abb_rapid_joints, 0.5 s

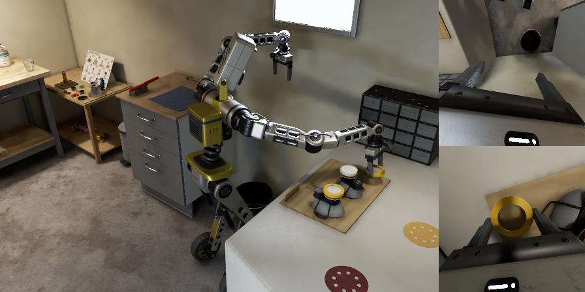R joints 73 51 -49 40 -127 93 57, 521 -583 79, 5 -17 -98, -97 -25 0, 83. L joints 143 7 -122 64 -34 97 -134, 444 47 372, 0 0 -100, 0 100 0, 110. Torso joints 402. Base. Camera -899 -1607 1160, 43 75 -50, 86 -51 -4
T_ROB_R: MoveAbsJ [73.1,51.3,-49.3,40.0,-126.7,93.0,57.1], vmax, fine, tool0;
T_ROB_R: g_MoveTo 83.5;
T_ROB_L: MoveAbsJ [143.1,6.9,-121.9,64.3,-34.5,97.5,-134.4], vmax, fine, tool0;
T_ROB_L: g_MoveTo 110.0;
Set_torso [401.7];
Set_base [0.0,0.0,0.0];

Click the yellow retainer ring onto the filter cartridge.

T_ROB_R: MoveAbsJ [66.6,70.8,-43.5,73.5,-115.3,107.2,68.8], vmax, fine, tool0;
T_ROB_R: g_MoveTo 74.0;
